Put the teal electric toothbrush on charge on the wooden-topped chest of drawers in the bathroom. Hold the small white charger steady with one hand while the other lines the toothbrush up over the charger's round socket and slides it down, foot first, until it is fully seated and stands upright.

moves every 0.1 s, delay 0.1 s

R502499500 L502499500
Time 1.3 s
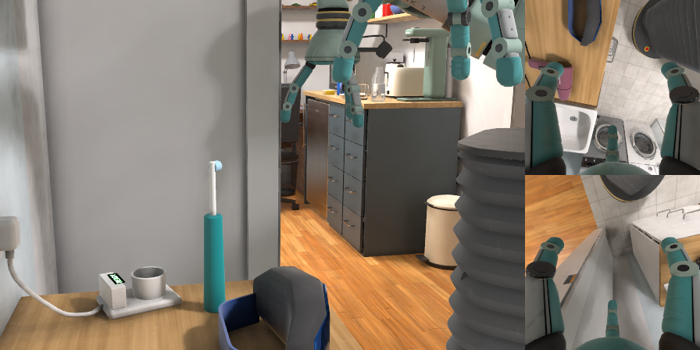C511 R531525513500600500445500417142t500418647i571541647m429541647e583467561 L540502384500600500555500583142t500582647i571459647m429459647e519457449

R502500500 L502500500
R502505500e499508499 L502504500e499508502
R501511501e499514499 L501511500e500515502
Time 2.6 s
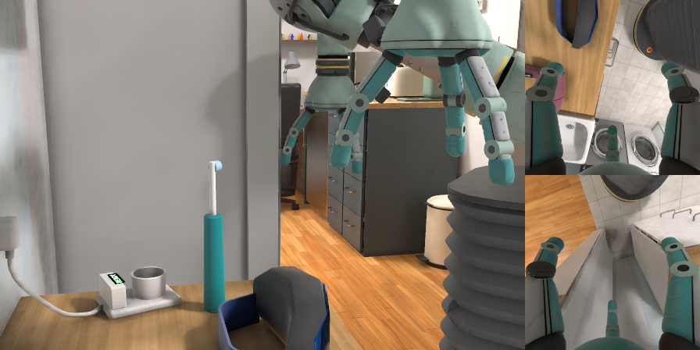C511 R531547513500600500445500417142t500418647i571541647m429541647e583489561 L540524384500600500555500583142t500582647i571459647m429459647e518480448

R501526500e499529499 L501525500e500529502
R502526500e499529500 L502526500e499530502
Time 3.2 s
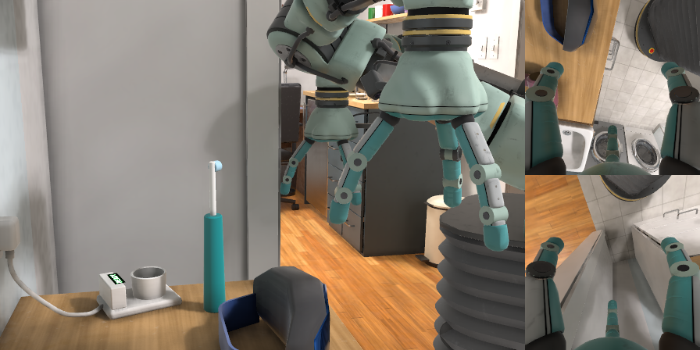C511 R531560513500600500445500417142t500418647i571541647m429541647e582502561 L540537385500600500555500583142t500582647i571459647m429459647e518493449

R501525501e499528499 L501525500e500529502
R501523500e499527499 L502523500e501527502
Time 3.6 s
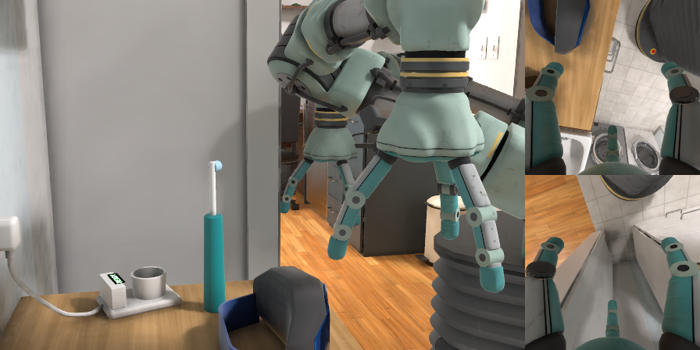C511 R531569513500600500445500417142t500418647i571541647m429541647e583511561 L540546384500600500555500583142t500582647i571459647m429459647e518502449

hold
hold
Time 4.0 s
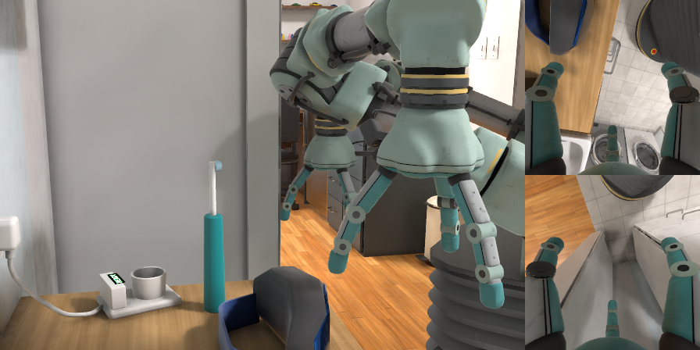C511 R531571513500600500445500417142t500418647i571541647m429541647e583512561 L540548384500600500555500583142t500582647i571459647m429459647e519503449

R501500500
hold
R498499498498502501500 L499499502500503501500t500492500i493504500m507504500
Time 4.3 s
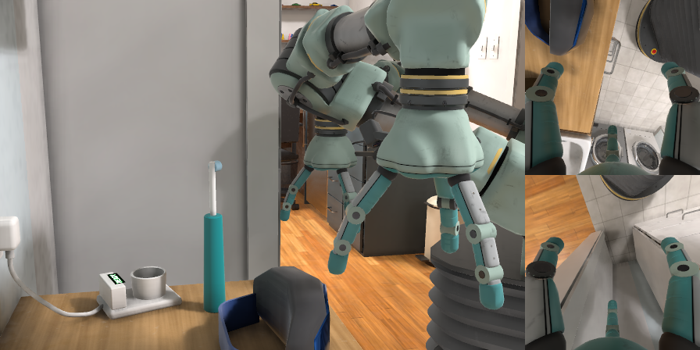C511 R531571513500600500445500417142t500418647i571541647m429541647e583513561 L540548384500600500555500583142t500582647i571459647m429459647e518503449

R493498495493507502500 L495498506500509503500t500488500i489506500m511506500
R484496491487513504500 L488497511500517506500t500489500i490506500m510506500
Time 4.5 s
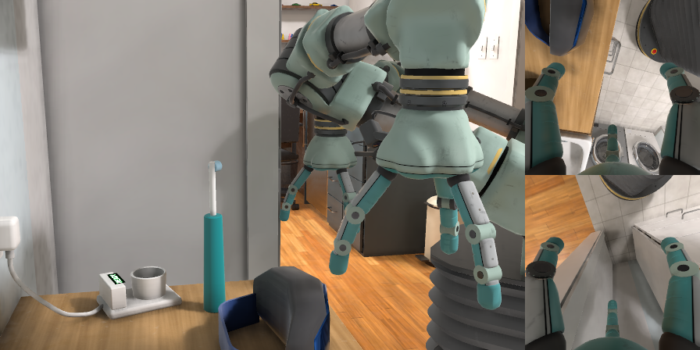C511 R530571512500600498443498418142t500418647i571541647m429541647e583513561 L539548385499600500558500581134t500575647i565463647m435463647e519503449

R476494486481519506500 L482496515501525509500t500491500i491505500m509505500
R470493483477523507500 L477495518501531510500t500494500i490506500m510506500
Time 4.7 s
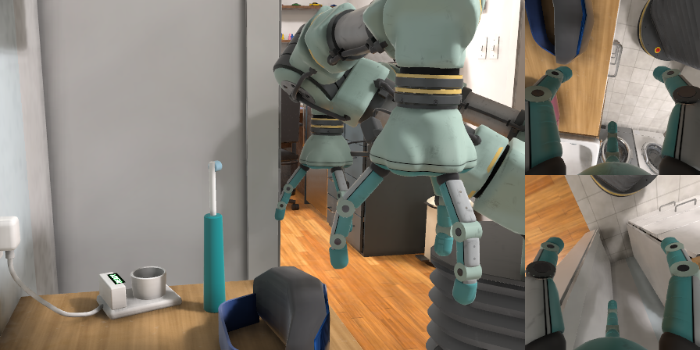C511 R526570510496599488435489425142t500418647i571541647m429541647e582515562 L536548387495600501568503573121t500569647i559466647m441466647e521501453

R468493480474525508500 L474495519501534511500t500495500i490506500m510506500
R467493479473526508500 L473494520501536512500t500495500i491506500m509506500
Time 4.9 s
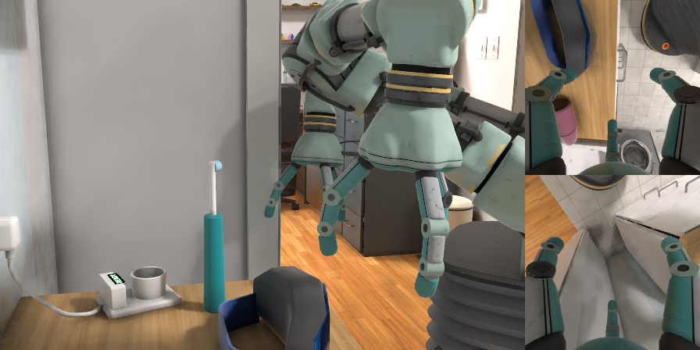C511 R520569506489596475426476437142t500418647i571541647m429541647e582519564 L531547391489599503581507558109t500565647i553469647m447469647e525497456

R467493479473526508500 L473494520501536512500t500493500i490506500m510506500
R467493479473526508500 L474494521501536512500t500492500i490506500m510506500e524478512
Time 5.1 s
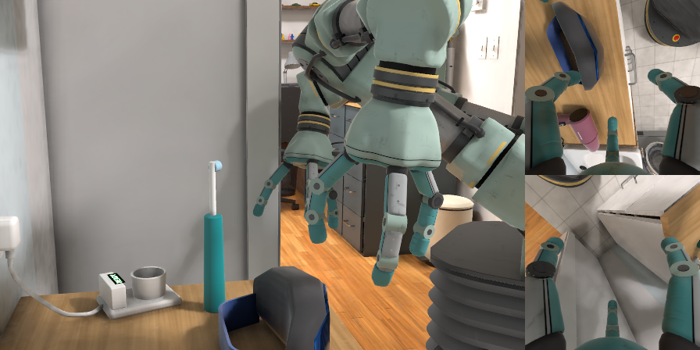C511 R514568502480591463419464455142t500418647i571541647m429541647e582523566 L526546394483598507591513540099t500562647i548473647m452473647e529493459

R467493478473526508500 L473495520501535512500t500492500i491505500m509505500e523479509
R467494478473526508500 L473495520501535512500t500492500i496502500m504502500
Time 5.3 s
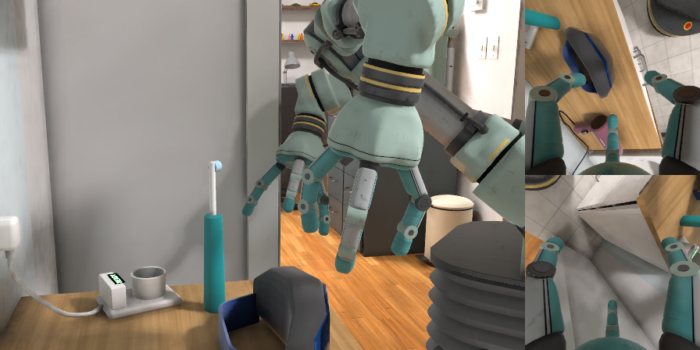C511 R508567498470583453415454474142t500418647i571541647m429541647e582527567 L521545398478597511596519520086t500557647i542476647m458476647e533489460

R467493478473526508500 L473495520501536512500t500492500i497501500m503501500
R467494478473526509500 L473495520501536512500t500491500
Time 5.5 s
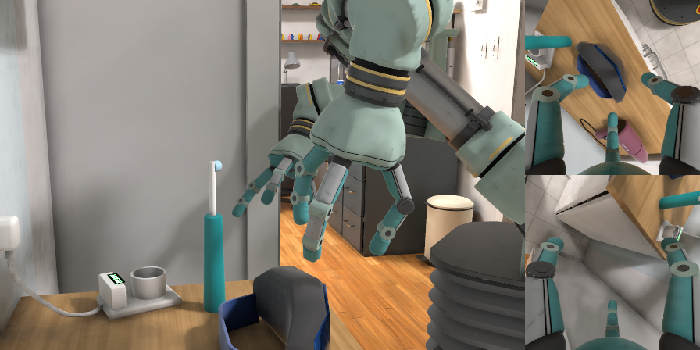C511 R502566494459573446415448495142t500418647i571541647m429541647e581531568 L516545401475595517597526500081t500552647i540477647m460477647e536486460

R467493477473526509500 L473494520501536512500t500495499i489506498m511506498
R468494478473526508500 L473494520501535512500t500498500i499500500m501500500
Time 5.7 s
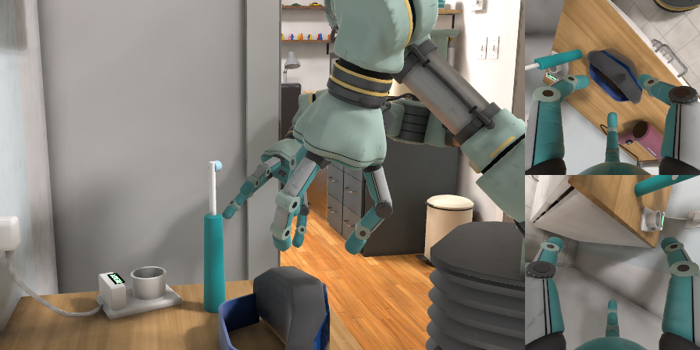C511 R495565490446562443418445517142t500418647i571541647m429541647e581535568 L511544405473593523592532479074t500547647i538478647m462478647e539483459

R469494477474525508500 L474494519501534512500t500499500
R471495476475524508500e487530483 L474495518501533512500t500499500
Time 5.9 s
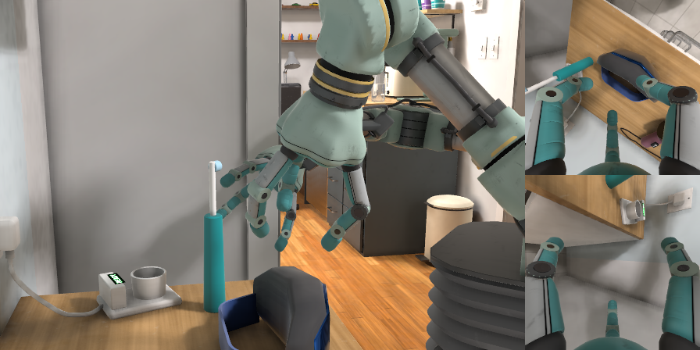C511 R489563486435551443425446537142t500418647i571541647m429541647e580537567 L507543408472591530584538461072t500547647i537478647m463478647e541480458

R470494475475524508500e484553475 L474495518502534511500i503499500m497499500e507488483
R469494476474525508500e482573465 L473495519501534511500e505489480
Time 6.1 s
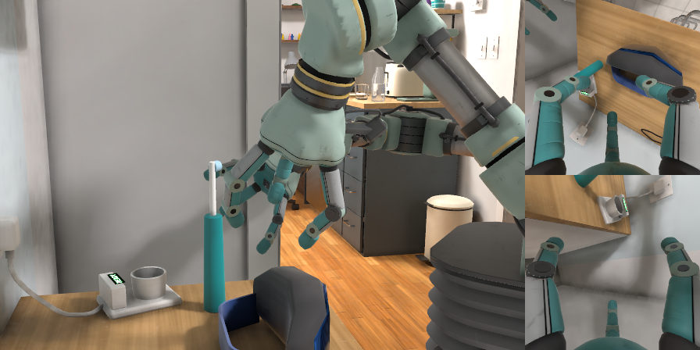C511 R484563482426540446433449554142t500418647i571541647m429541647e577543563 L502543411472589536572544446074t500546647i538477647m462477647e543479455

R467492477473526508500e483577453 L473494520501534511500
R470493480475525508500 L476495518501531511500
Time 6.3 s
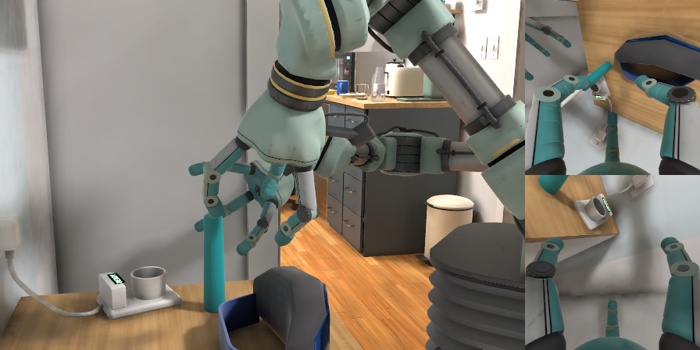C511 R478561478417529452444456571142t500418647i571541647m429541647e574556557 L497542415475587542556548433075t500546647i539477647m461477647e544476451

R476495485480520506500 L481496514501525509500
R484496491486515505500 L487496510501517507500
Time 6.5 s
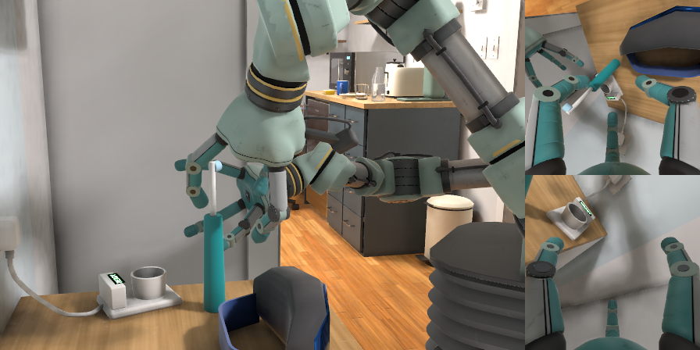C511 R473560474410520460456465583142t500418647i571541647m429541647e572567547 L493541418478586546541551425075t500546647i539477647m461477647e544475448

R492497496 L494497506501509504500
hold
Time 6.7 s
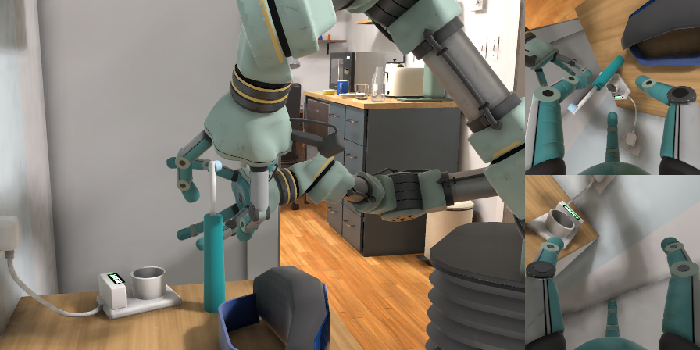C511 R470560473408516465462469587142t500418647i571541647m429541647e572571543 L491541419479585549534553422075t500546647i539477647m461477647e544474446

hold
L502499500500500500500
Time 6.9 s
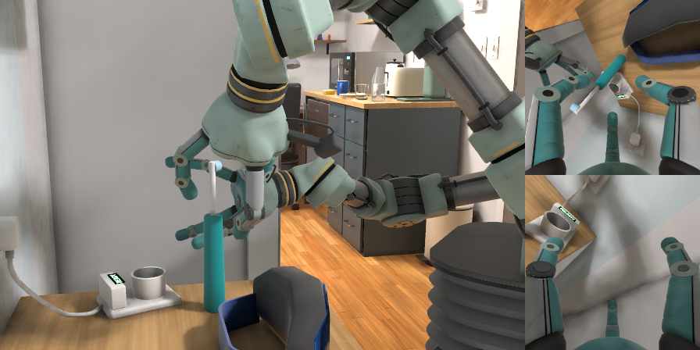C511 R470560474407515466462470588142t500418647i571541647m429541647e572572542 L491541420479585549533553422075t500546647i539477647m461477647e544474446

hold
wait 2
R502497500 L503497500
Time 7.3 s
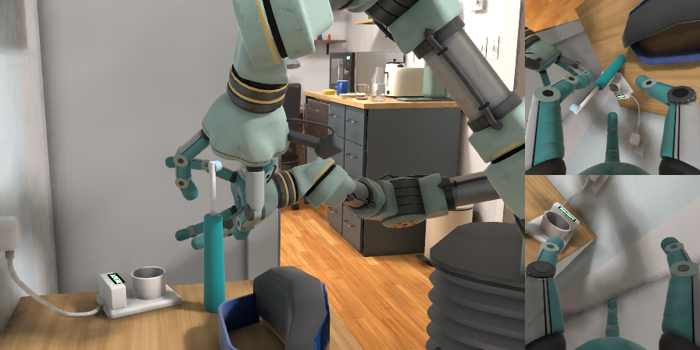C511 R470560473407515466462469587142t500418647i571541647m429541647e572572542 L491541419479585549533553422075t500546647i539477647m461477647e544474446

hold
hold
hold
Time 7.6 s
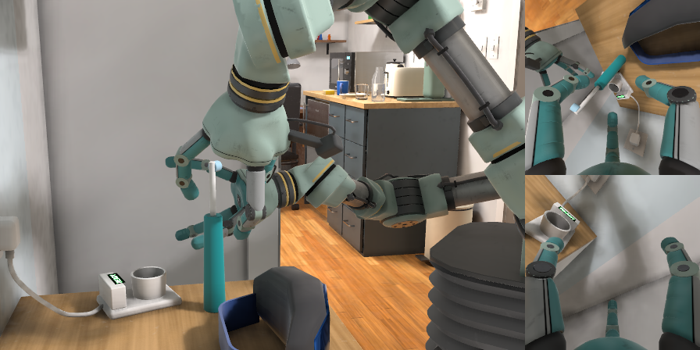C511 R470559473407515466463469587142t500418647i571541647m429541647e572572542 L491541419479585549533553422075t500546647i539477647m461477647e544474446

R502498500
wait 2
R495503497 L499505505
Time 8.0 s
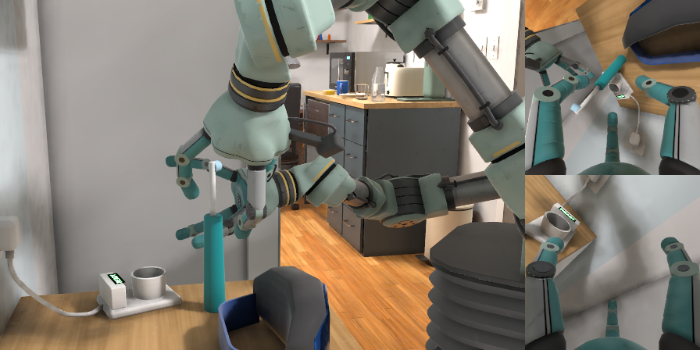C511 R470559473407515466462469587142t500418647i571541647m429541647e572572542 L492541419479585549533553422075t500546647i539477647m461477647e544474446

R487508493 L496512512
R476516487 L493522520
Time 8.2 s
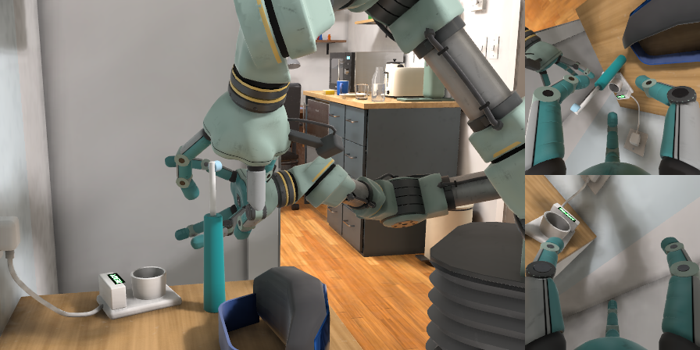C511 R469560473407515466463469587142t500418647i571541647m429541647e571572540 L491542421479585549533553422075t500546647i539477647m461477647e543475447

R470521484 L490528526
R472521485 L491528526
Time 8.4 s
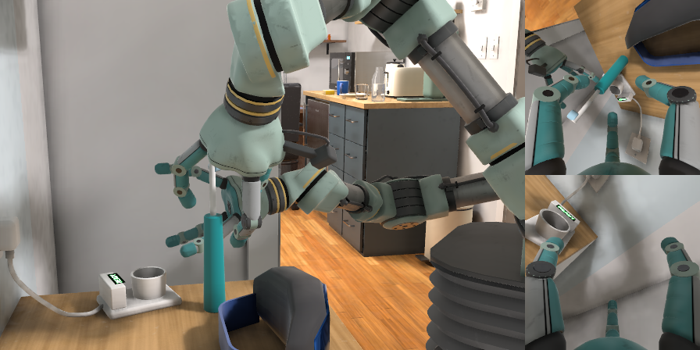C511 R463564470407515466462469587142t500418647i571541647m429541647e570572535 L489547425479585549533553422075t500546647i539477647m461477647e541478451

R480518489 L492523522
R489515494e498499483 L495517517
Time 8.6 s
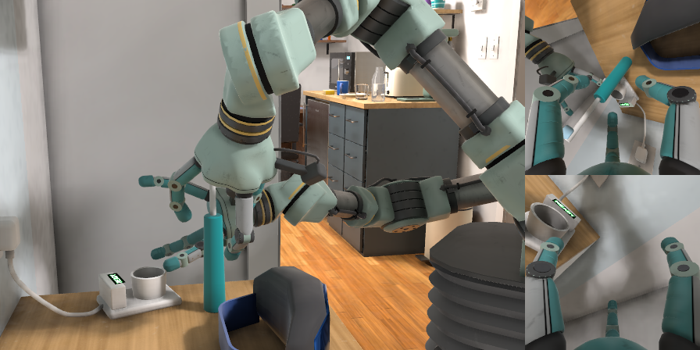C511 R459568468407515466462469587142t500418647i571541647m429541647e569571530 L487552429479585549533553422075t500546647i539477647m461477647e539481455

R497514498e499502491 L496513514
R500510499 L498508510
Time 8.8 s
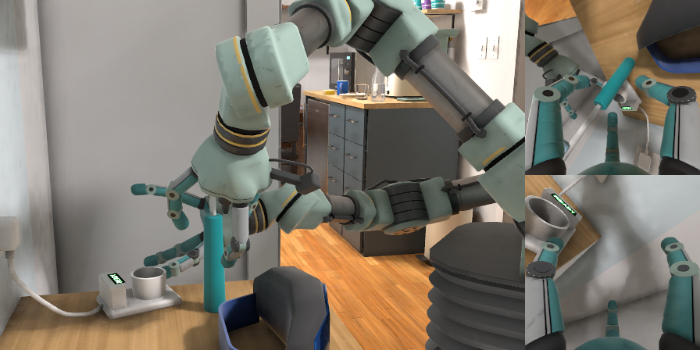C511 R457570467407515466463469587142t500418647i571541647m429541647e569572528 L486555431479585549533553422075t500546647i539477647m461477647e537483458

R502505500 L499504505
hold
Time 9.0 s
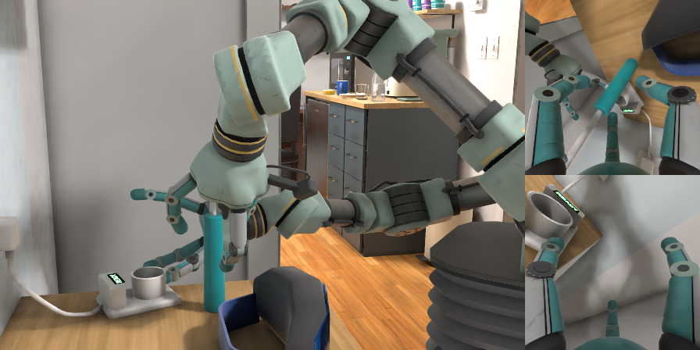C511 R458571467407515465462470588142t500419647i571541647m429541647e569572528 L486556433479585549533553422075t500546647i539477647m461477647e537484459

hold
Rt500498499
hold
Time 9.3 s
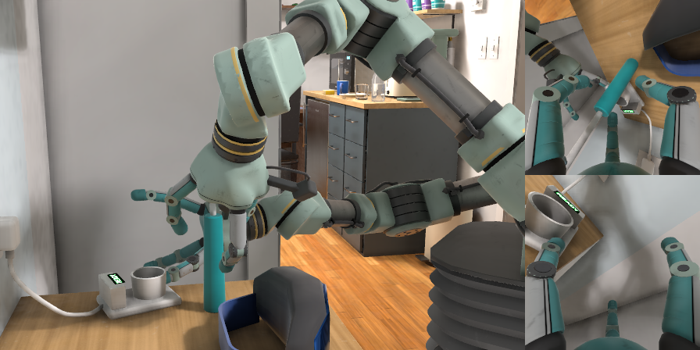C511 R458571467407515465462471588142t500419647i571541647m429541647e569572528 L486556433479585549533553422075t500546647i539477647m461477647e537485459

Rt500497499
hold
Rt500496499 L501498500
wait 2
Lt500486500i487507500m513507500
Rt500496498 Li492504503m508504503
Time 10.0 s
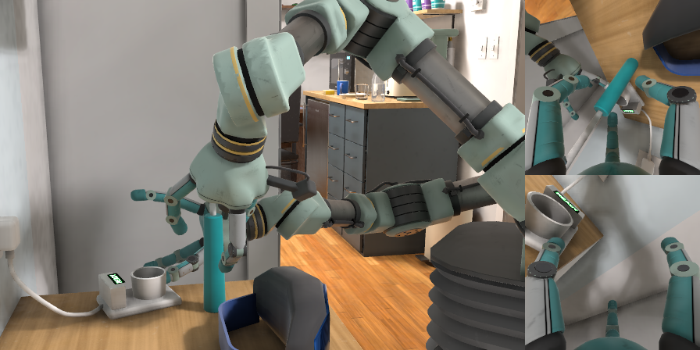C511 R458571467407515465462471588142t500419647i571541647m429541647e569572528 L486556433479585549533553422075t500545647i539477647m461477647e537485459

Lt500489500i488507500m512507500
Rt500495498 Li487508499m513508499
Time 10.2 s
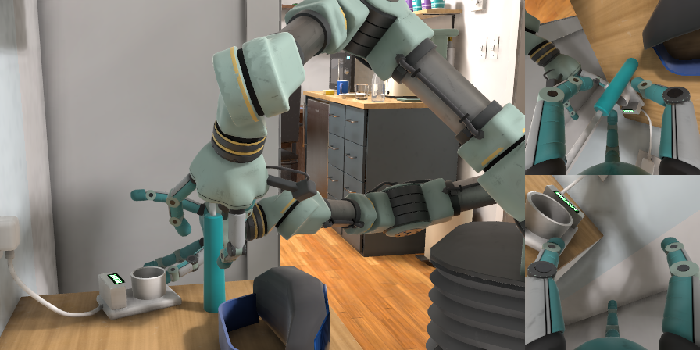C511 R458571467407515465462471588142t500419647i571541647m429541647e569572528 L486556433479585549533553422056t500534647i532481648m468481648e537485459

Li485509497m515509497
Li486508497m514508497
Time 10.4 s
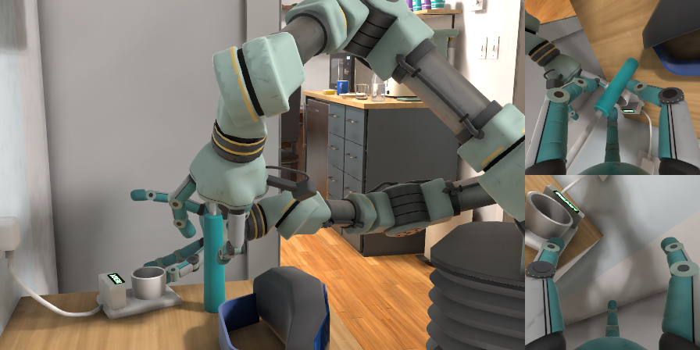C511 R458571467407515465462471588142t500419647i571541647m429541647e569572528 L486556433479585549533553422043t500532647i525486647m475486647e537484459

Li487508496m513508496
Rt500495498 Li487507496m513508496
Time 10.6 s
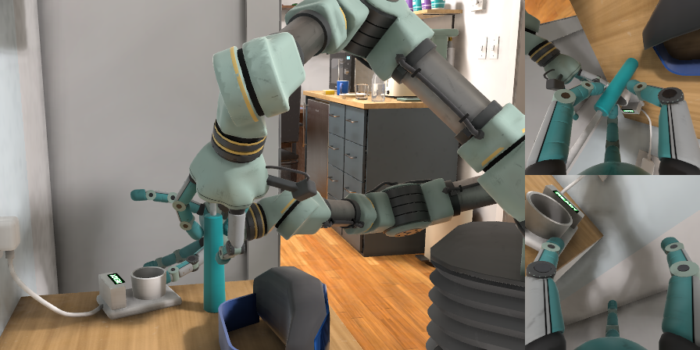C511 R458571467407515465462471588142t500419647i571541647m429541647e569572528 L486556433479585549533553422032t500532647i518490646m482490646e537484459

Li486507495m514507495
L501499500i486505495m514505495
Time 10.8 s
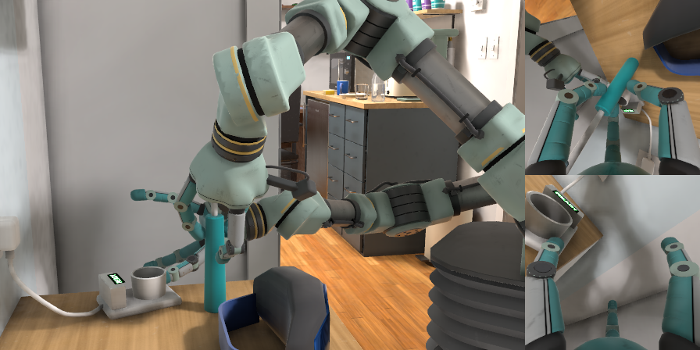C511 R458571467407515465462471588142t500418647i571541647m429541647e569572528 L486556433479584549533554422030t500532647i517493646m483493646e537484459

Li486503495
Lm514503495
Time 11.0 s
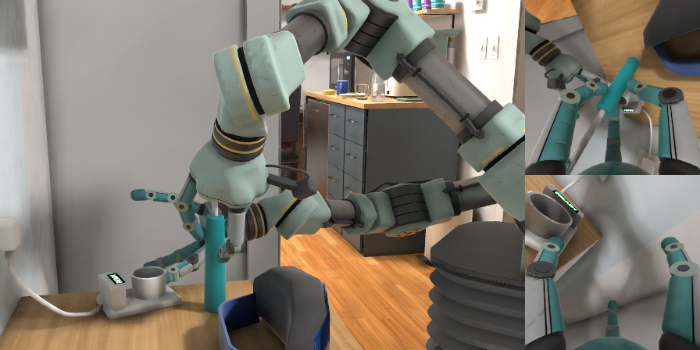C511 R458571467407515465462471588142t500419647i571541647m429541647e569572527 L486555433479584549533554422029t500532647i516494646m483494647e537484459

hold
L501499500
Rt500495497 L501491500
R501500501 L501481500
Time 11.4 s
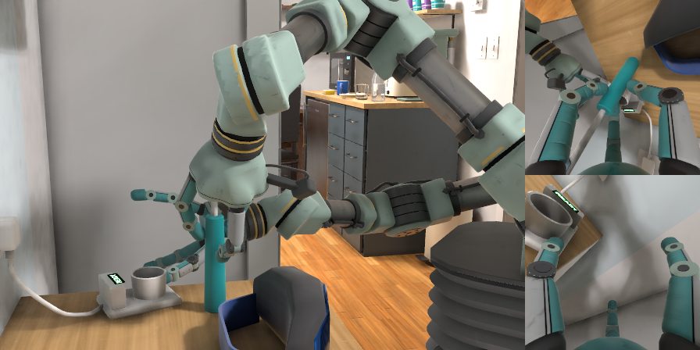C511 R458571467407515465462471588142t500418647i571541647m429541647e569572527 L486555433479584549533553422029t500532647i517494646m483494647e537484459

L498467501
L493459503500498500500
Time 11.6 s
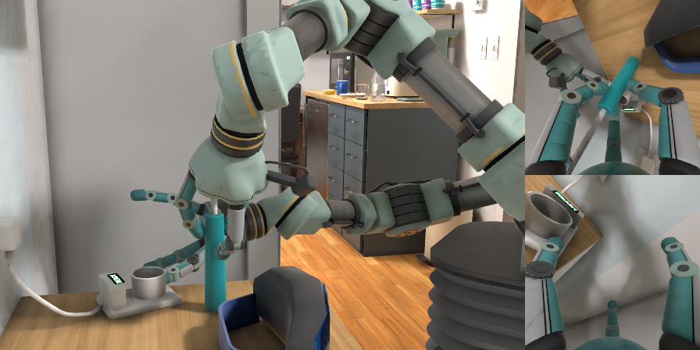C511 R457571467407515465462471588142t500418646i571541647m429541647e569572528 L485552433479585549533553422029t500532647i516495646m483494647e539482458

Rt500495499 L480465507500493500500
R502500500 L466478511500486500500e490515512
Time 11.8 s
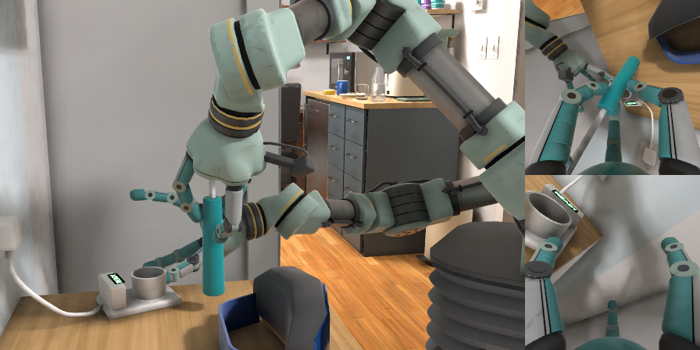C511 R457571467407515465463470588142t500417646i571541647m429541647e569572528 L484545433478585549534553423029t500532647i516495646m483494647e540481458

Rt500496499 L456491513500482500500
L454498514500482500500
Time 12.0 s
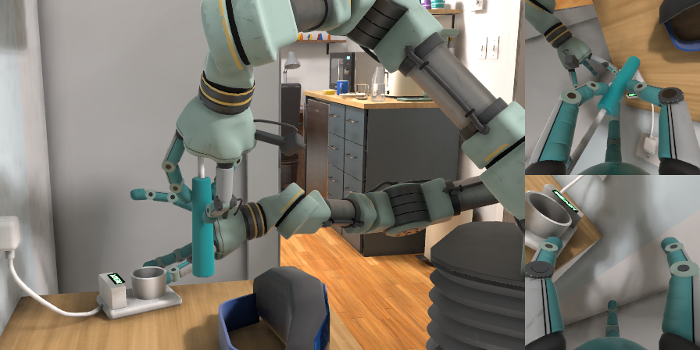C511 R457571467407515466463470588142t500417646i571541647m429541647e569572528 L478542435475585546541553426029t500532647i516495646m483494647e538485461

L461499511500485501500
Rt500497499 L472500508500489501500
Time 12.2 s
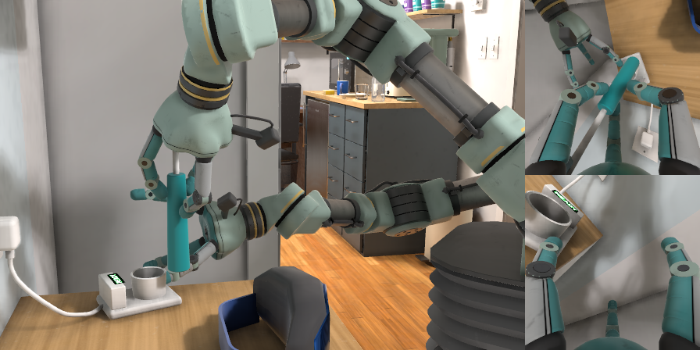C511 R457571467407515465462471588142t500417646i571541647m429541647e569572528 L469542437470585543549553430029t500532647i516495646m483494647e534490464

L485499505
Rt500498499
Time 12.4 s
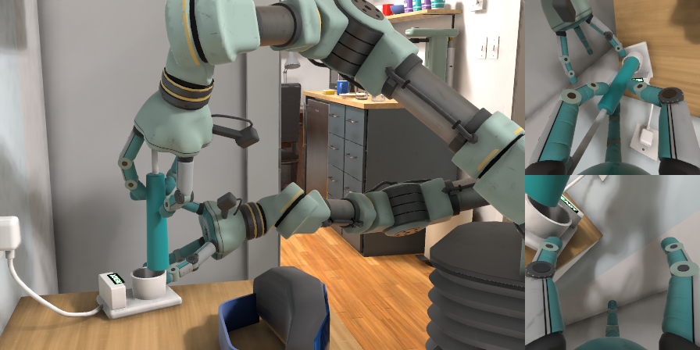C511 R457571467407515465462471588142t500416646i571541647m429541647e569572528 L464542438467585541553553433029t500532647i516495646m483494647e532493465

L500498501
hold
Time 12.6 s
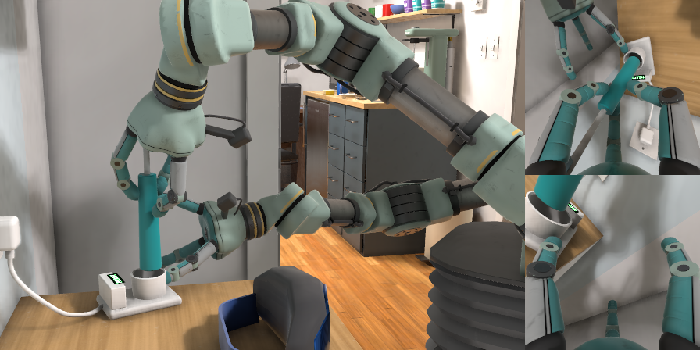C511 R457571467407515465462471588142t500417646i571541647m429541647e569572528 L463542439467585541554553434029t500532647i516495646m483494647e532494465

Rt500499499
L501499500
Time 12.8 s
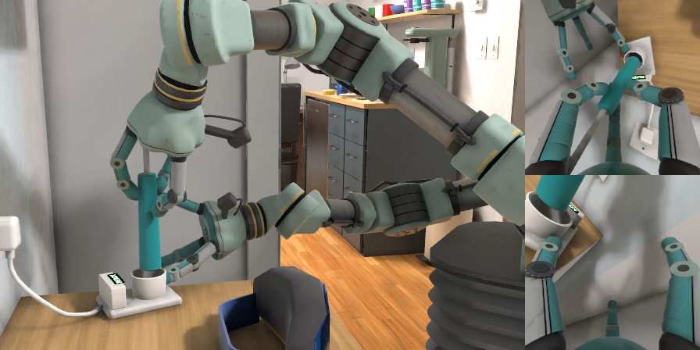C511 R457571467407515465462470588142t500417646i571541647m429541647e569572528 L463542439466585541553553434029t500532647i516495646m483494647e532494465

L499503501
Rt500499500 L498509502
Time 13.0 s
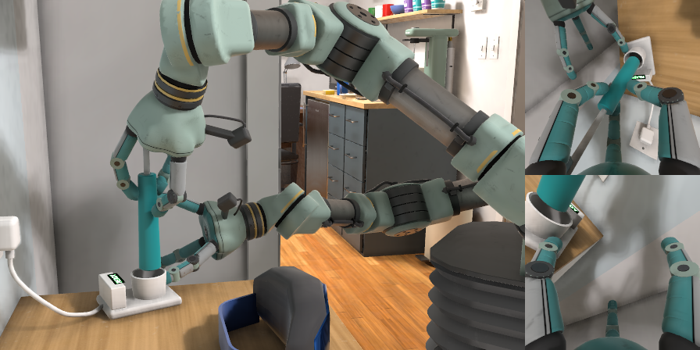C511 R457571467407515465462470588142t500417646i571541647m429541647e569572528 L463542439466585541553553434029t500532647i516495646m483494647e532494465

L498514502
L499517501
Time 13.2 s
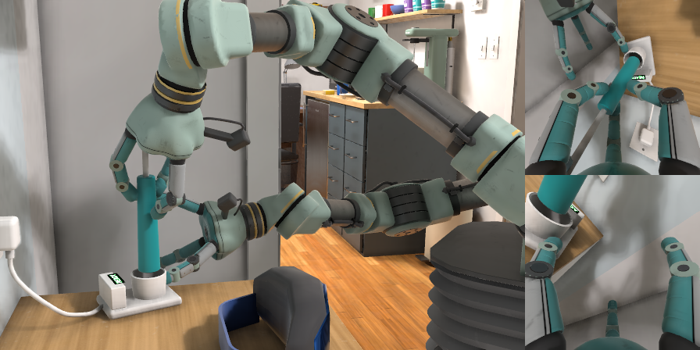C511 R457571467407515465462470588142t500417646i571541647m429541647e569572528 L463544439466585541553553434029t500532647i516495646m483494647e531495466

L501516501
Rt500499500 L501513500
